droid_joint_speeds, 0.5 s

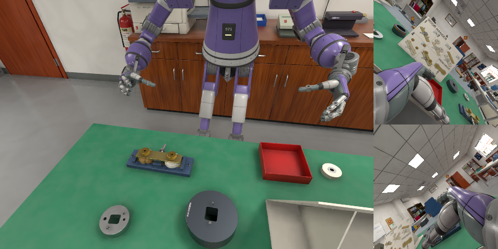R joints -18 40 11 100 -5 49 112, 338 -282 165, 40 92 -4, 86 -36 37, 96, tips 15 -12 123, 21 106 124, 4 106 125, -13 107 122. L joints -26 22 36 119 110 -41 11, 313 309 160, 46 -86 -24, -85 -50 17, 96, tips 15 12 123, 21 -106 124, 4 -106 125, -13 -107 122. Torso joints 468. Base. Camera 933 81 534, -72 -24 -65, -27 96 -5

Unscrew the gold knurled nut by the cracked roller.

[0.03, 0.01, -0.02, -0.03, 0.00, 0.00, 0.01, 0.00, 0.000, 0.000, 0.000, 0.000, 0.000, 0.000, 0.000, 0.000, 0.000, 0.000, 0.000, 0.000, 0.01, 0.02, -0.02, 0.00, -0.03, 0.03, 0.03, 0.00, 0.000, 0.000, 0.000, 0.000, 0.000, 0.000, 0.000, 0.000, 0.000, 0.000, 0.000, 0.000, 0.000, 0.046, -0.006, 0.098]
